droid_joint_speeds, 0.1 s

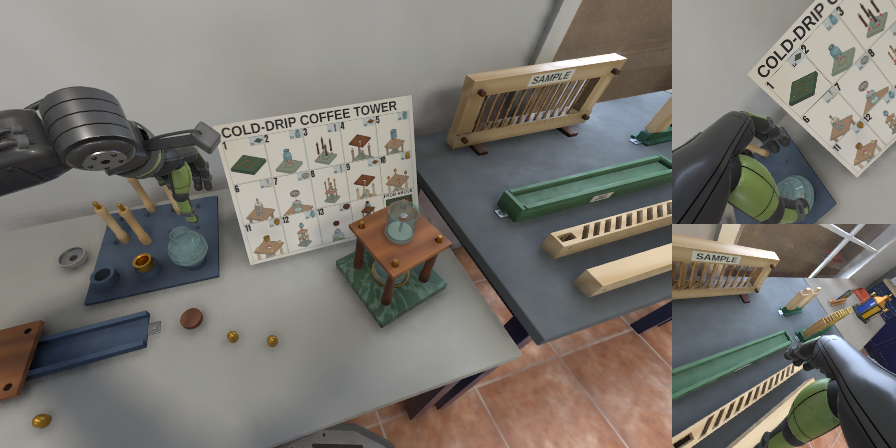R joints 92 63 -54 77 -128 101 -141, 521 -523 1091, -1 0 -100, 76 -64 0, 96, tips 15 -12 123, 21 106 124, 4 106 125, -13 107 122, -28 104 102. L joints 98 63 -91 122 63 -78 68, 471 244 936, -1 -1 -100, -100 -10 1, 63, tips 15 -8 125, 24 -86 125, 6 -86 125, -10 -40 66, -21 -39 60. Torso joints 336. Base. Camera 100 1 1302, 66 2 -75, 2 -100 0

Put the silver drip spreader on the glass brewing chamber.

[0.00, 0.00, 0.00, -0.01, 0.00, 0.00, 0.00, 0.00, 0.000, 0.000, 0.000, 0.000, 0.000, 0.000, 0.000, 0.000, 0.000, 0.000, 0.000, 0.000, 0.000, 0.000, 0.000, -0.15, 0.57, 0.05, -0.25, 0.12, 0.41, -0.74, 0.34, 0.000, 0.000, 0.000, 0.000, 0.000, 0.000, 0.000, 0.000, 0.000, 0.000, 0.000, 0.000, 0.000, 0.000, 0.000, 0.000, 0.000, 0.000, 0.00]
